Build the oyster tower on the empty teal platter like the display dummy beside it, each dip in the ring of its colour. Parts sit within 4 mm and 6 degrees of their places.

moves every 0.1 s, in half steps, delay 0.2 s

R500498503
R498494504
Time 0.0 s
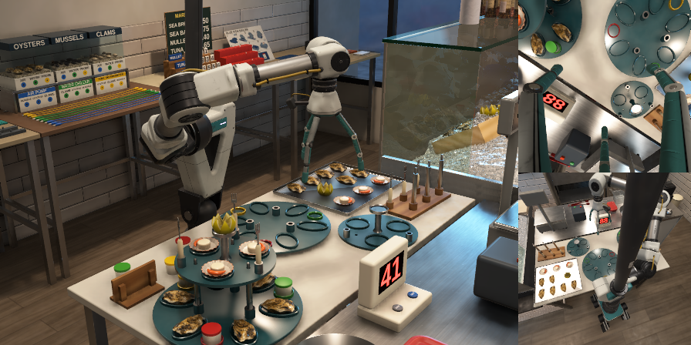C521 R538640620500600500555500584175t500404700i583548700m417548700e456583589

R498484504e501502494
R498470504e502494493
R498454504499500498500e502482493
R498444504e502470496
R498432504e503462500
R498430504e504460502
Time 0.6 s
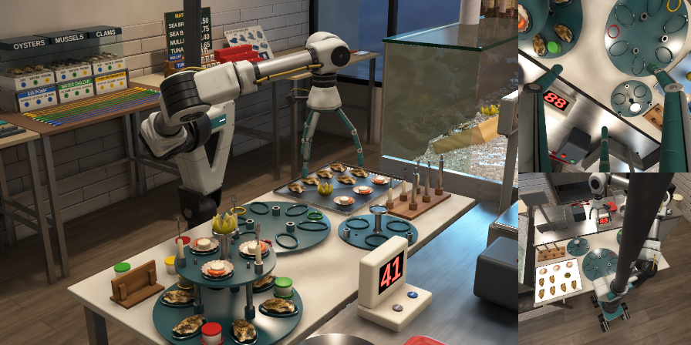C521 R538636620500600500555500584175t500404700i583548700m417548700e456582588

R500436503e504460502
R501442504e503460500
R500446503e503460500
R501448504e502460499
R500448503e502460499
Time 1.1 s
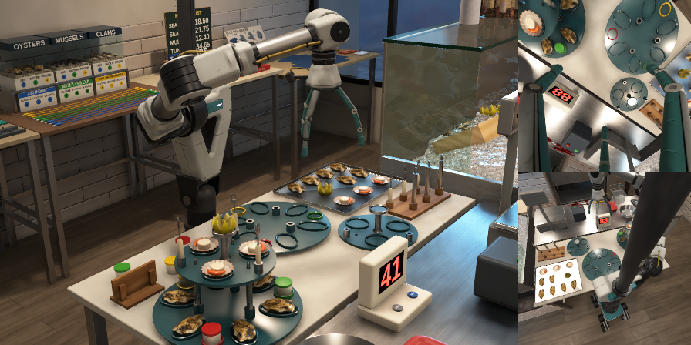C521 R537622620500600500555500584175t500404700i583548700m417548700e457573589

R500448503e502460499
R500450503e502462499
R501452504e503464498
R501450504e503462498
R500448503e503462498
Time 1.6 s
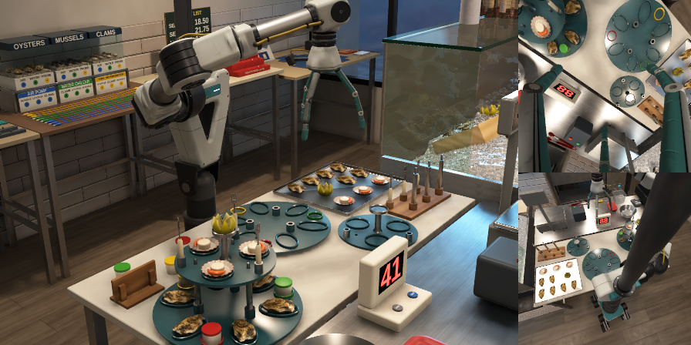C521 R538612620501600500555500584175t500404700i583548700m417548700e457564589

R500450503e502464496
R500450503e504466495
R500450503e504466495
R501454504e505468494
R498464504e504474492
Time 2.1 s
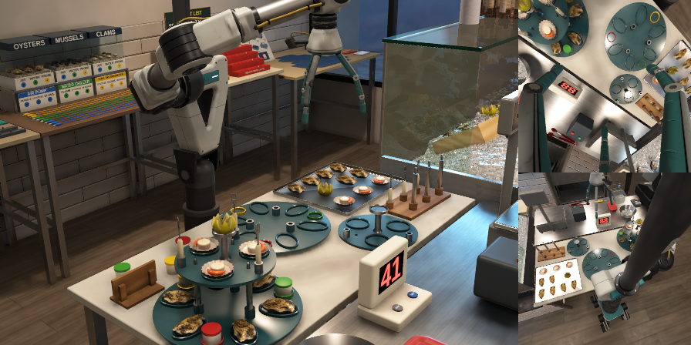C521 R538601620501600500555500584175t500404700i583548700m417548700e458555589

R498478504e504488492
Re502500493
R500496503
hold
hold
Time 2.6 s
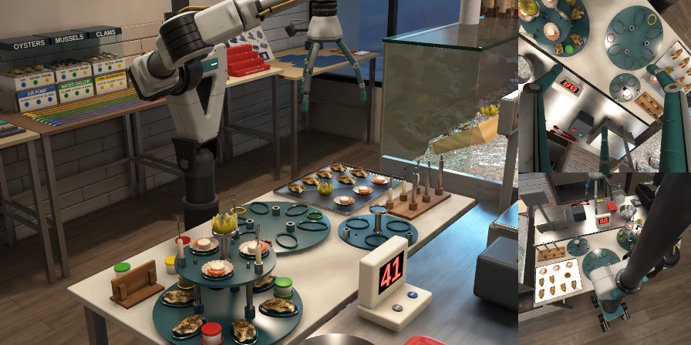C521 R538595620500600500555500584175t500404700i583548700m417548700e459550588

R479496506t500501500i499500500m501500500e481494495
R455496507500498503500t500507500i494497500m506497500e454482490
R416496506500496503500t500512500i490494500m510494500e417472484
R385496508501494502500t500511500i491494500m510494500e394482473
R361496509500492500500t500511500i491494500m509494500e378502466
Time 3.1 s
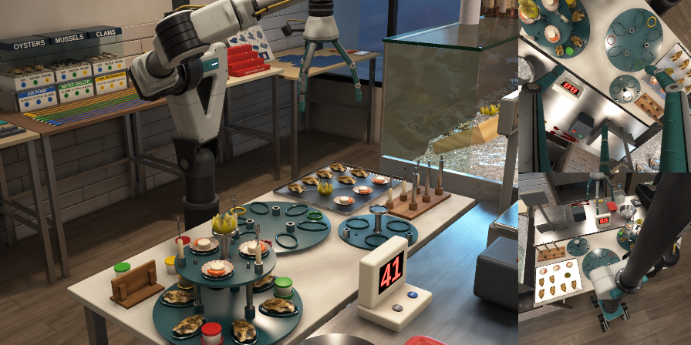C521 R534595620500600500554500584168t500409700i578546700m422546700e457549587

R349498510500490500500t500511500i491495500m509494500e373520464
R343502510501490502500t500511500i491495500m509495500e372532468
R343508510501490502500t500511500i490495500m510495500e371540473
R349528510501488502500t500511500i490495500m510495500
R359554510500488503500t500511500i490495500m510495500
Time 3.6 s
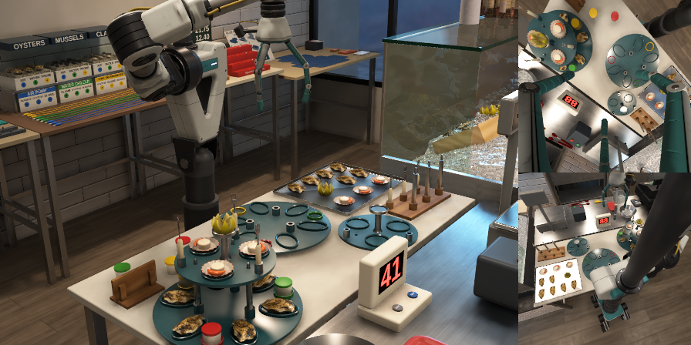C521 R504595621500600500549500587131t500429700i563536700m438536700e432549581

R379586510500488503500t500511500i491494500m510494500
R398610508500488503500t500511500i490494500m510494500
R418628508501488502500t500511500i490494500m510494500
R435638507501490502500t500512500i490494500m510494500
R450646508501490502500t500510500i490494500m510494500
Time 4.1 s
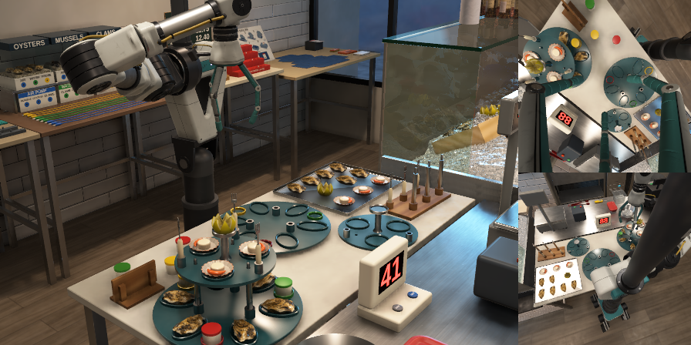C521 R477611622500600500541500591093t500448700i546527700m454527700e408562577

R462650507501490502500t500505499i493496499m507496499
R472652506500488500500t500518496i477487495m523487495
R479652506500490500500t500501500i498499500m502499500
R484646505500490500500m494503501
R489634506500492500500i510506502
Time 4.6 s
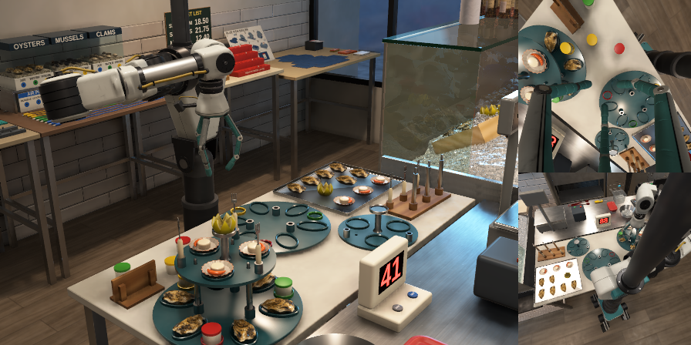C521 R467643622500600500534500594045t500469697i524514697m477514697e393579577

R495606504499494498500
R498576504499496498500
R500542503
hold
hold
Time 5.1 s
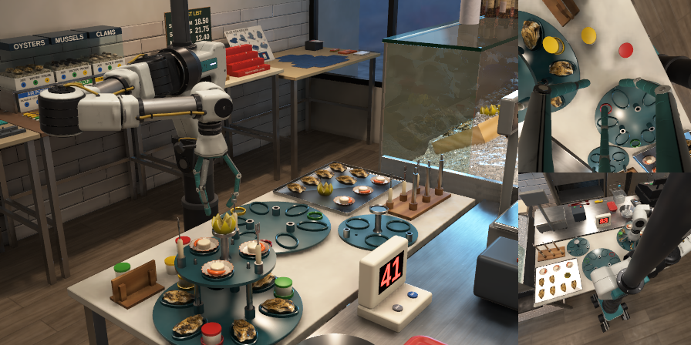C521 R465668623499600500529500596066t500461699i534520699m466520699e390587578

hold
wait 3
R500494507
hold
hold
hold
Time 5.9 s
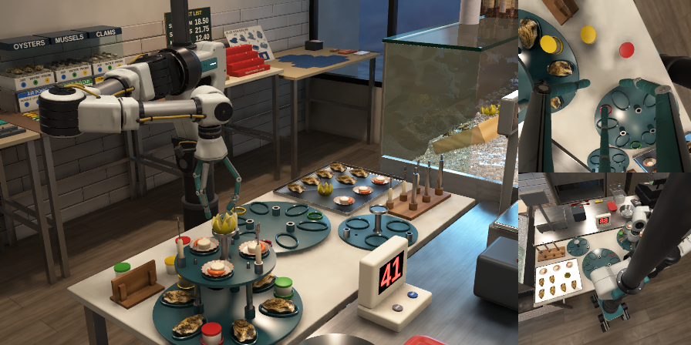C521 R465669623500600500529500596066t500461699i534520699m466520699e390587578

hold
B500502501
B499508504
B498517508
B496528513
B495538518
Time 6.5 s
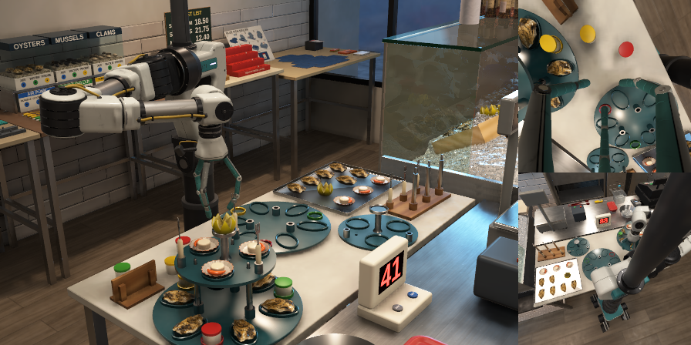C521 R466669623500600501528499596066t500461699i534520699m466520699e392587578

B493546523
B492552526
B492558529
B491562531
B490566533
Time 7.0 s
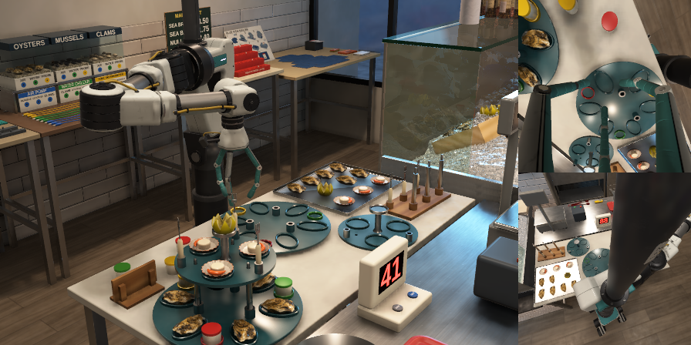C521 R481668645500600500521500598066t500461699i534520699m466520699e413587593

B489568534
B489569534
B489568534
B490566533
B491562531
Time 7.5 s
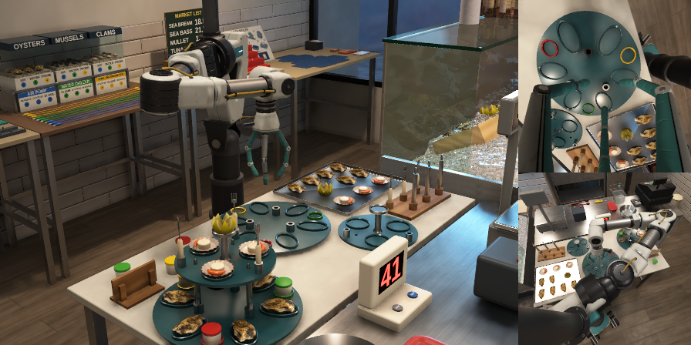C521 R503668683500600500509500600066t500461699i534520699m466520699e440587623

B491557529
B492551526
B494544522
B495536518
B496527513
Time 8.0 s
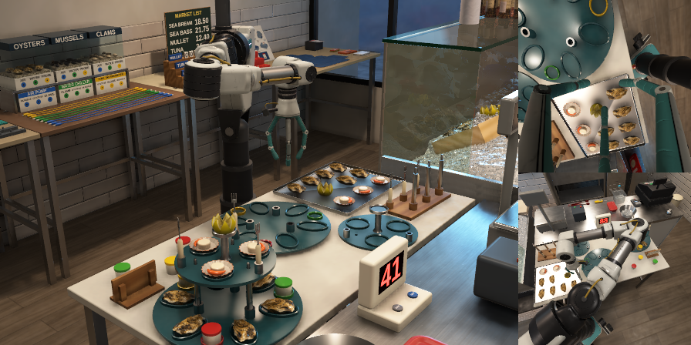C521 R519668720499600500498500600066t500461699i534520699m466520699e461587654

B498517508
B500507504
hold
hold
hold
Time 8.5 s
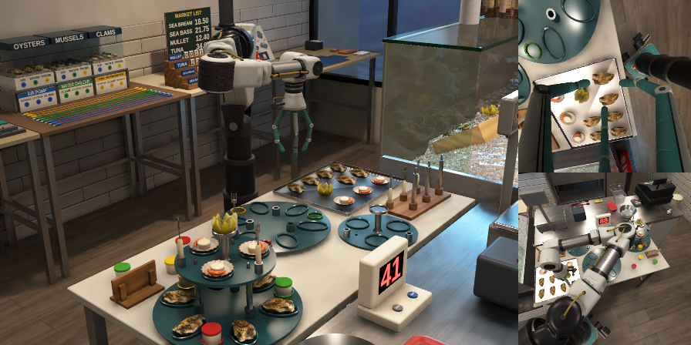C521 R524668735500600500494500600066t500461699i534520699m466520699e468588666

hold
hold
hold
hold
hold
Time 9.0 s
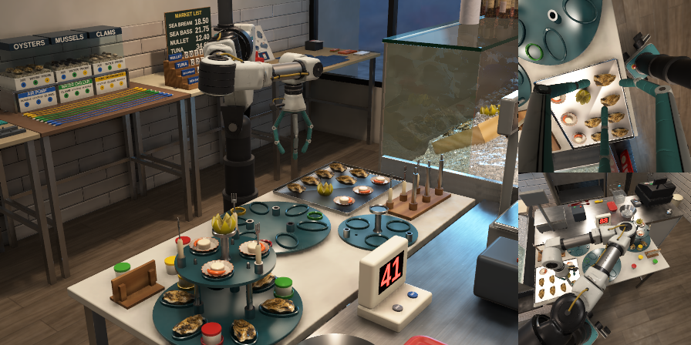C521 R524669733500600500494500600066t500461699i534520699m466520699e469587666

hold
hold
R498512507
R499530509
R499560509
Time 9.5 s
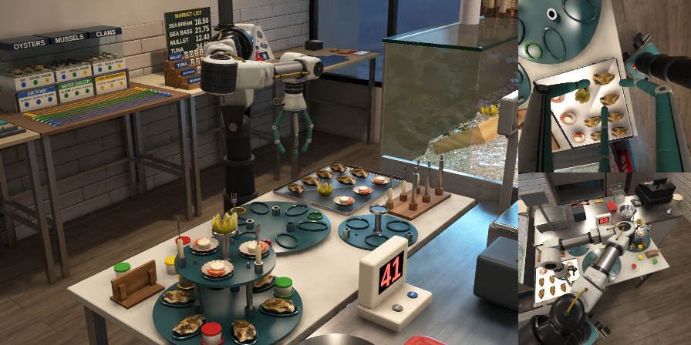C521 R524669734500600500494500600066t500461699i534520699m466520699e470587666

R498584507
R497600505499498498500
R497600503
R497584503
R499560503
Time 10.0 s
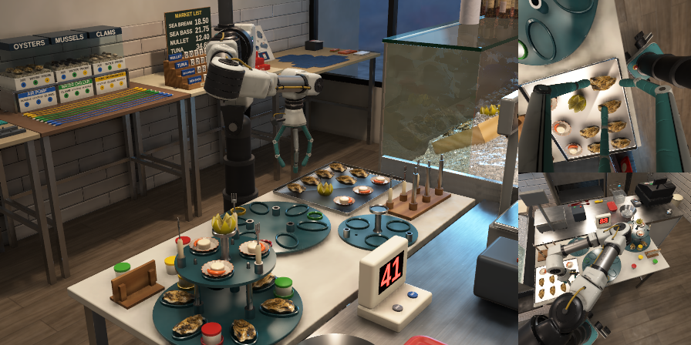C521 R524684735500600500493500600066t500461699i534520699m466520699e473590666

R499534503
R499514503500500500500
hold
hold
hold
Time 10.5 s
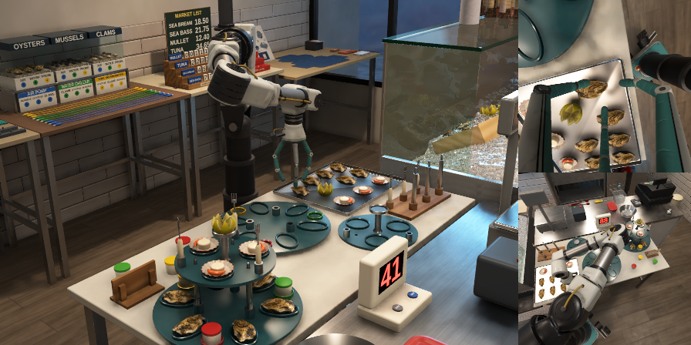C521 R524694735500600500493500600066t500461699i534520699m466520699e476594666

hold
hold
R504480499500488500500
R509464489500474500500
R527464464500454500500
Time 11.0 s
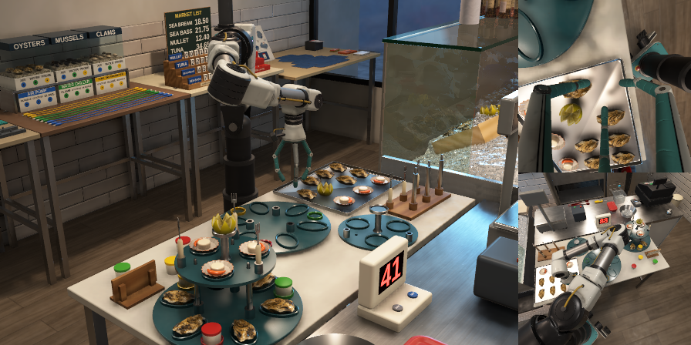C521 R524694735500600500493500600066t500461699i534520699m466520699e476594666

R542480445500440500500
R537508451498448501500e480494498
R522530470500468500500e494498500
R508530491
R500518500499496498500
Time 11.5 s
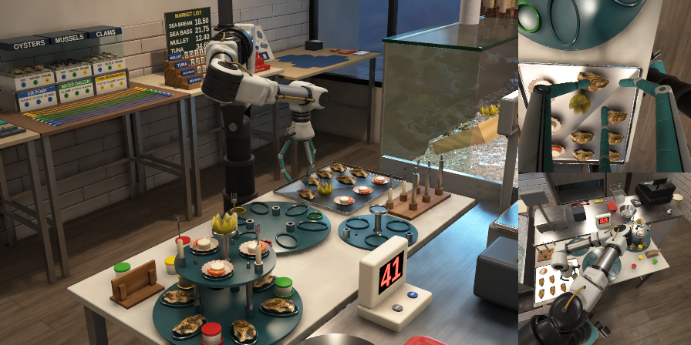C521 R530691727500600500461500592066t500461699i534520699m466520699e472592666

R499504503
hold
hold
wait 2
R503500489500532500500
R506504477500560500500
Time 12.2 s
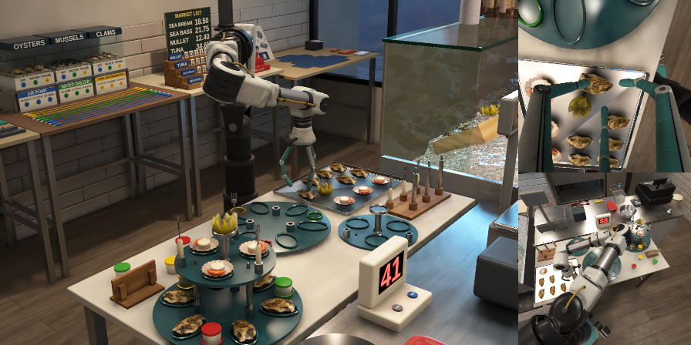C521 R531694726500600500458500591066t500461699i534520699m466520699e473592666

R505518475500570500500
R503528484500556500500
R500526494500534500500
hold
hold
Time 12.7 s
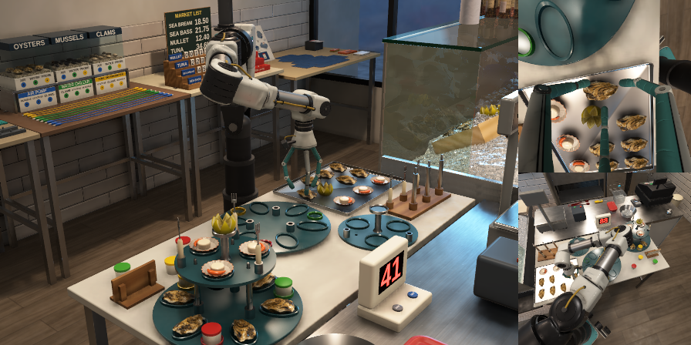C521 R532697722500600500490500599066t500461699i534520699m466520699e471593666

R499498503
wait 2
Rt500506500i495497500m504498500
Rt500511500i491494500m509495500
Rt500512500i490494500m510494500
Rt500512500i490494500m510494500
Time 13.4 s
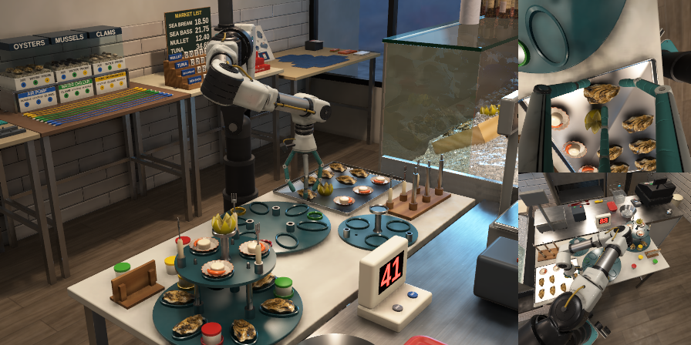C521 R532699722500600500497500600063t500462700i533519699m467519699e472593666

Rt500505500i496498500m499500500
Rt500506500i495498500
Rt500504499i496499499m504497499
hold
hold
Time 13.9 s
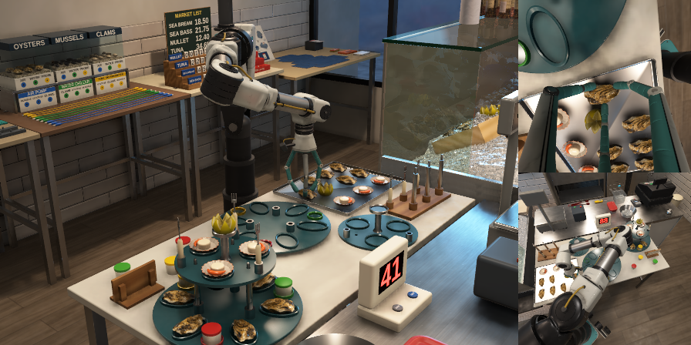C521 R532699722500600500497500600043t500475700i523513700m472517700e472593666

hold
R497498505
R499498511
R498498515
R500498519
R500498519
R500498519
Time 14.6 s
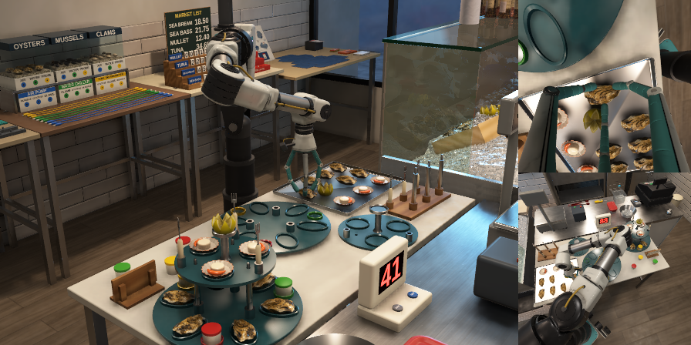C521 R532699723500600500497500600042t500475700i522512699m472516700e472593666

R500498519
R500498519
R500500519
R500500519
R499498517
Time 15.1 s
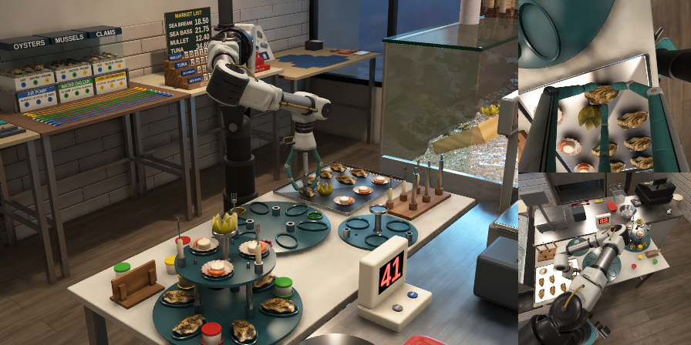C521 R532699726500600500497500600042t500475700i522512699m472516700e476594666

hold
hold
hold
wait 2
Rt500502500i499500500m504498500
Rt500501500m501499500
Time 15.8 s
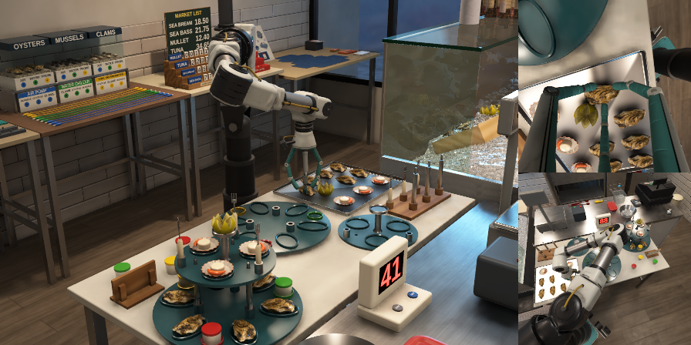C521 R532699728500600500497500600042t500475700i522512699m472516700e478594666

Rt500499500i501500500m499500500
Rt500498500i501501500m499501500
Rt500498500i502501500m498501500
Rt500497500i503502500m498501500
Rt500493500i506504500m495503500
Rt500488500i510506500m491505500
Rm494504500
Ri505503500m498501500
R499496503m502499500
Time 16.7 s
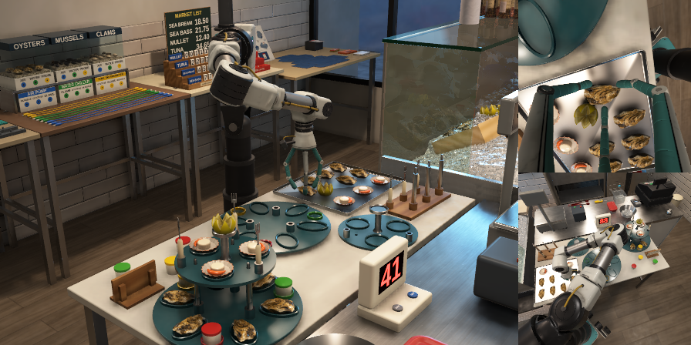C521 R532699728500600500497500600064t500463700i531518700m463521700e478594666

R499482503m503498500
R499466503
R498454501
R497454499
R499478498
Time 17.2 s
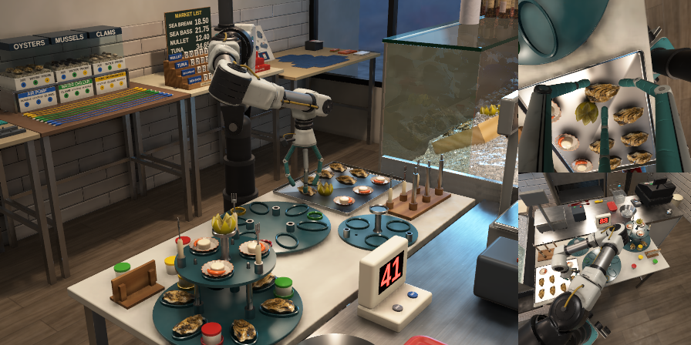C521 R532696728500600500497500600066t500460700i534519700m465520700e477593666

R498506501e498494501
R498518501e501498502
hold
R499502503
hold
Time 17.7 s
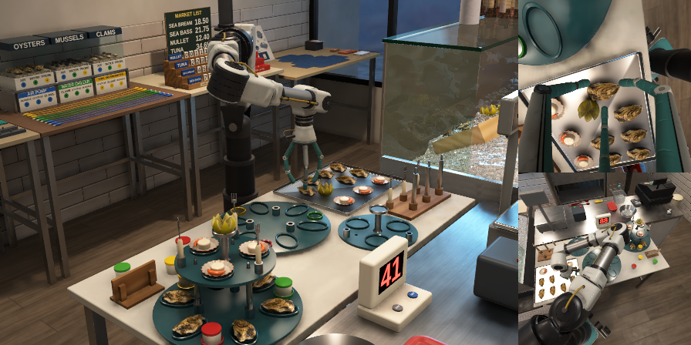C521 R532694728500600500497500600066t500460700i534519700m465520700e476592666

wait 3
R499500504
R500504506498502501500
R500510506
R500512508500504500500
R500512508500504500500
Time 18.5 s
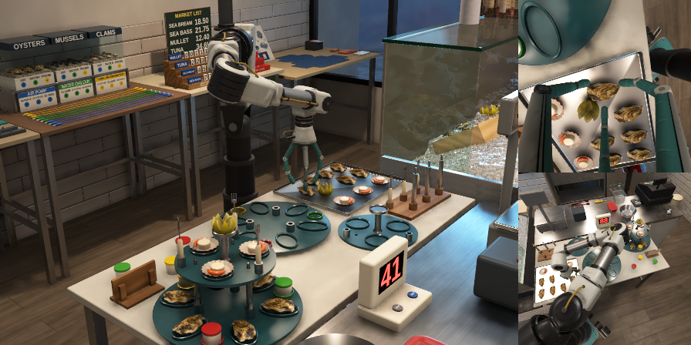C521 R532694728500600500497500600066t500460700i534519700m465520700e476592666

R500512508500504500500
R500512506500504500500
R499512504
R499512503
R497512503
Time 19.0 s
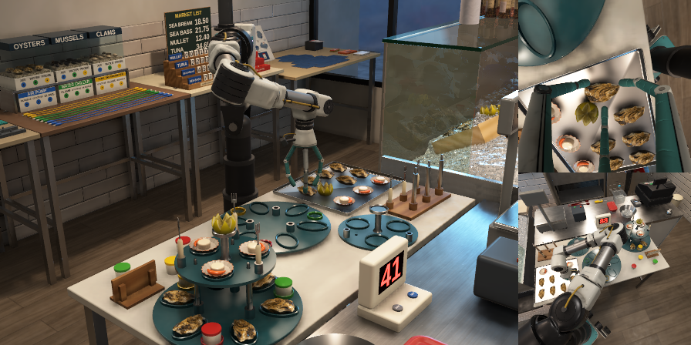C521 R533697729500600500500500600066t500460700i534519700m465520700e479593666

R499512503
R499512503
R499512503
hold
hold
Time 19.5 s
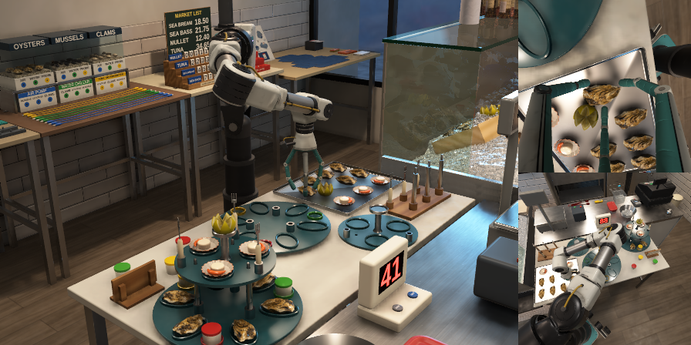C521 R533701729500600500500500600066t500460700i534519700m465520700e480594667

hold
hold
Rt500506500i495498500m505497500
Rt500511500i491495500m510494500
Rt500504499i495497499m505497499
Rt500502500i499499500
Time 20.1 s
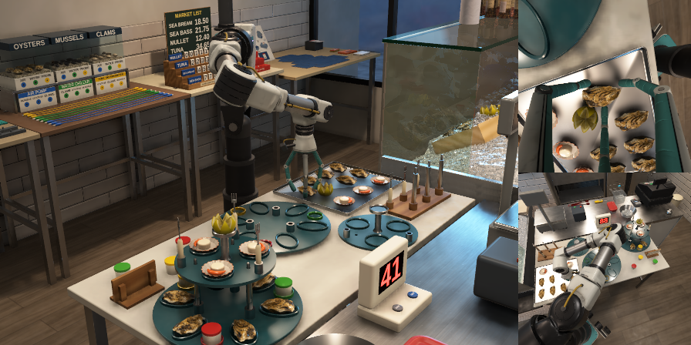C521 R533702729500600500500500600060t500464700i531518700m468518700e480594667

Ri497498500
Rt500505499i496498499m506497499
Rt500504499i496498499m506496499
Rm507496499
R499490503m505496499
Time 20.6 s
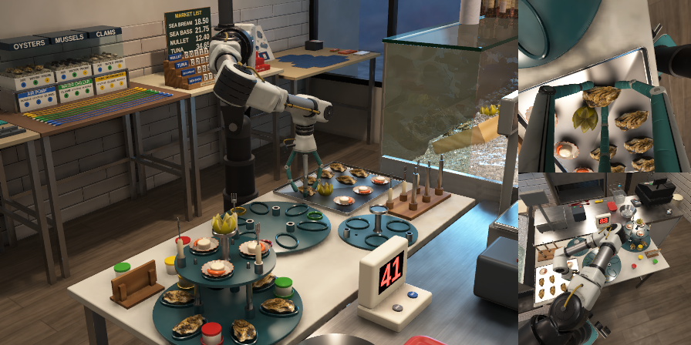C521 R533702729500600500500500600049t500469699i526514699m472517699e480594667

R499470503
R498442501
R496408495
R490400469500504500500
R479422425500506500500
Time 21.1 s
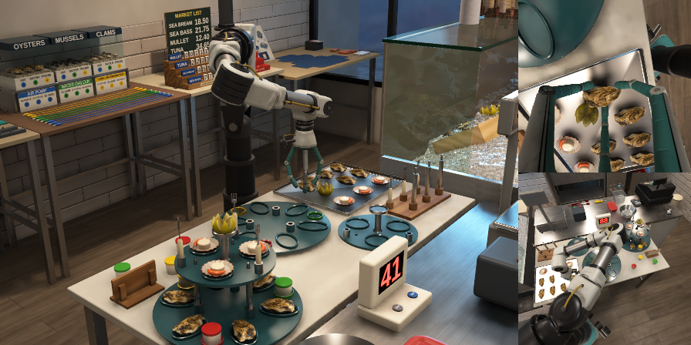C521 R533696729500600500500500600049t500469699i526514699m472517699e479593666

R470454384500510500500i497500500
R464480356500510500500
R459492349498512501500
R461496349498512501500e377510530
R462498351498512501500e400516529
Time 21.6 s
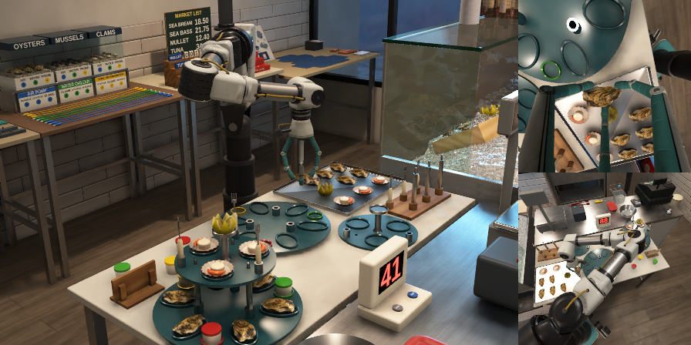C521 R528684709500600501506499600049t500469699i525514699m472517699e455591667

R462498351498512501500
R461498349498514501500
R461496349498514501500
R461498349497514499500
R461500349497512499500e478506511
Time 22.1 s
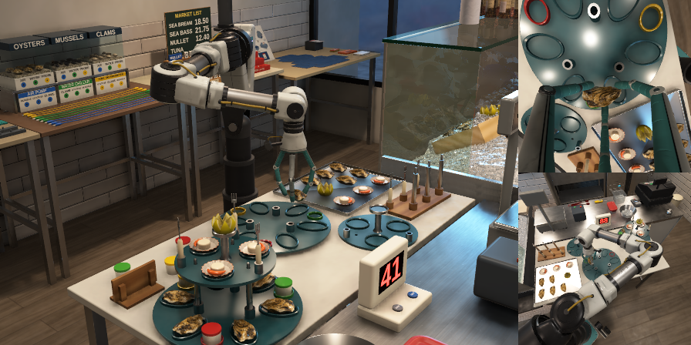C521 R520684676500600501515499599049t500469699i525514699m472517699e434593672

R464512356497510499500e496504501
R468530372498510501500e510506497
R474548401498508501500
R485552438
R491544471497504499500
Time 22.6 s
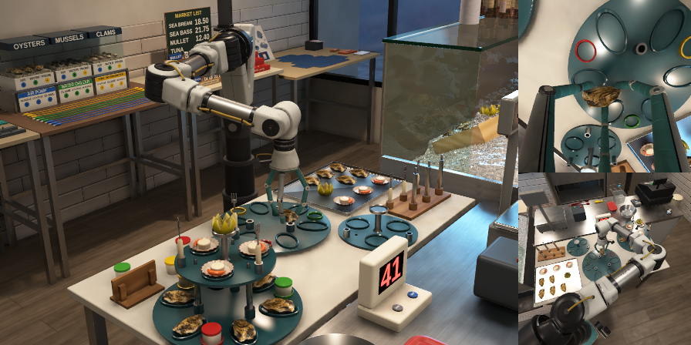C521 R513687645500600501523499597049t500469699i525514699m472517699e430593674

hold
R498508501
hold
R499498504
hold
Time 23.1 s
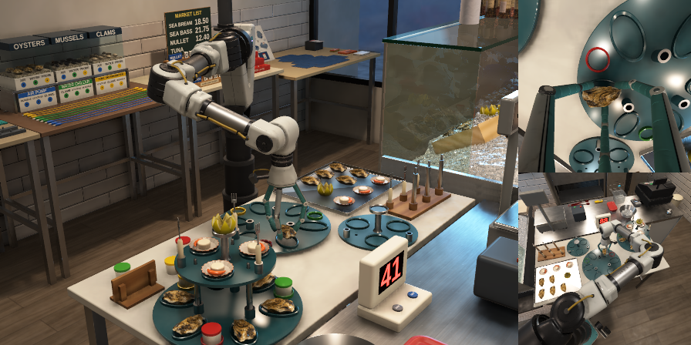C521 R512695639500600500526500597049t500469699i525514699m472517699e433593672

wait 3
R498506501
R499512498
R499512498
hold
hold
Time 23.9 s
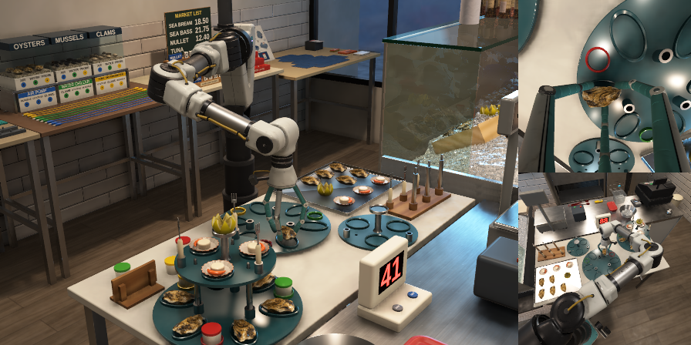C521 R512696638500600500526500597049t500469699i525514699m472517699e433593672

R499496504
hold
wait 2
Ri498501500m504497500
Rt500501500i499500500m501499500
Rt500499500i501500500m500500499
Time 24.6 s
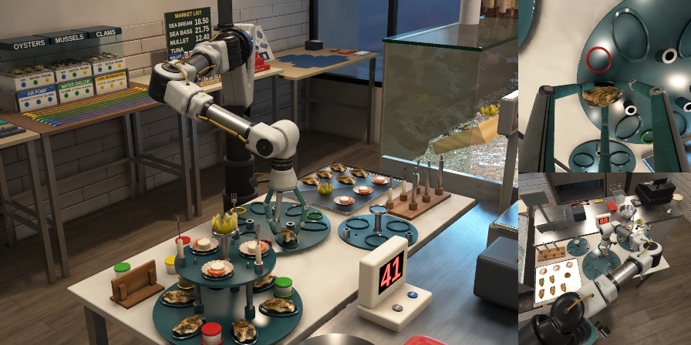C521 R512697638500600500526500597049t500469699i525515699m472517700e434593672

Rt500498500m499500500
Rt500498500i502501500m499501500
Rt500497500i503502500m498501500
hold
hold
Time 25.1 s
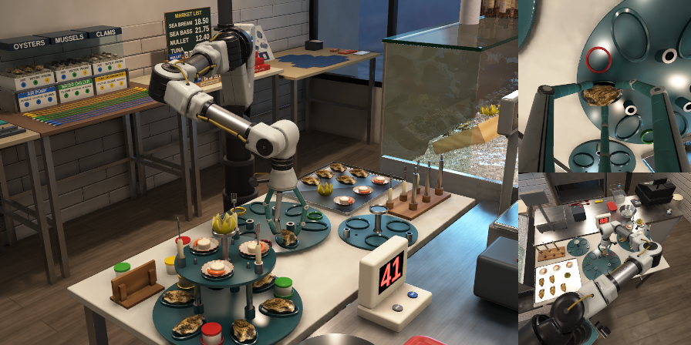C521 R512697638500600500526500597054t500467699i527515699m470518700e434593672

hold
hold
hold
hold
R499478503t500496500i505503500m496502500
R500458508500498500500
